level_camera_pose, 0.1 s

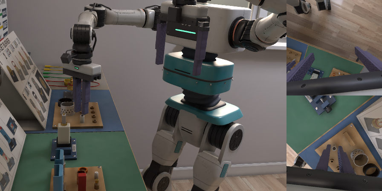R -183 412 1031, 0 100 0, -84 0 54, 23. L 111 198 882, 0 100 0, 68 0 -73, 128. Base. Camera 1323, 2 32 95, 100 -8 0
R454603508500600500416500554023 L528550470500600500568500427128 B500500500

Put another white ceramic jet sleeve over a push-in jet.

R454605508500600500416500554023
